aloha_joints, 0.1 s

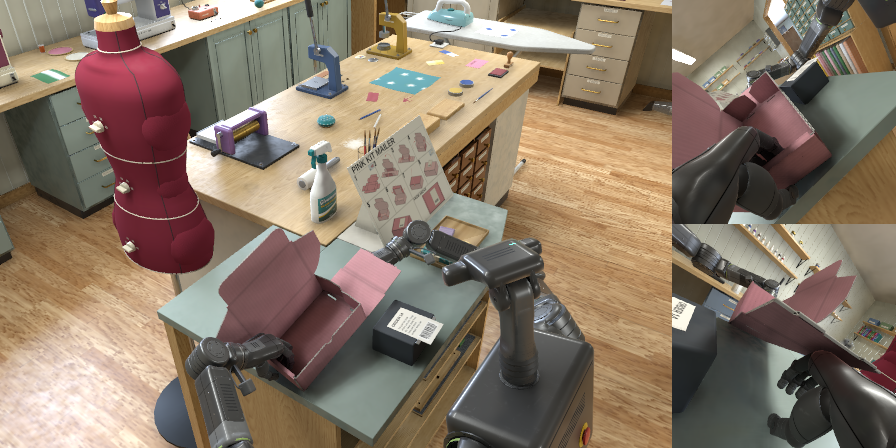R joints 60 55 -33 92 116 -61 -45, 560 -218 874, 14 49 -86, 41 76 50, 34, tips 15 22 124, 21 72 126, 4 71 125, -13 72 122, -27 75 109. L joints 90 34 -67 69 127 -80 -70, 569 97 869, -6 -33 -94, 18 92 -33, 23, tips 15 -28 124, 22 -66 125, 4 -66 125, -13 -65 121, -27 -67 109. Torso joints 153. Base. Camera -92 731 1920, 50 -65 -58, -80 -60 -2
[1.569, 0.597, -1.173, 1.197, 2.223, -1.394, -1.226, 0.24, 0.015, -0.028, 0.124, 0.022, -0.066, 0.125, 0.004, -0.066, 0.125, -0.013, -0.065, 0.121, -0.027, -0.067, 0.109, 1.040, 0.966, -0.582, 1.608, 2.020, -1.068, -0.786, 0.35, 0.015, 0.022, 0.124, 0.021, 0.072, 0.126, 0.004, 0.071, 0.125, -0.013, 0.072, 0.122, -0.027, 0.075, 0.109, 0.153, 0.000, 0.000, 0.000]

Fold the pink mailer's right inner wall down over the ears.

[1.588, 0.604, -1.161, 1.194, 2.229, -1.417, -1.210, 0.24, 0.015, -0.028, 0.124, 0.022, -0.066, 0.125, 0.004, -0.066, 0.125, -0.013, -0.065, 0.122, -0.027, -0.068, 0.109, 1.039, 0.967, -0.582, 1.609, 2.020, -1.068, -0.786, 0.35, 0.015, 0.022, 0.124, 0.021, 0.071, 0.125, 0.004, 0.071, 0.125, -0.013, 0.072, 0.122, -0.027, 0.075, 0.109, 0.153, 0.000, 0.000, 0.000]
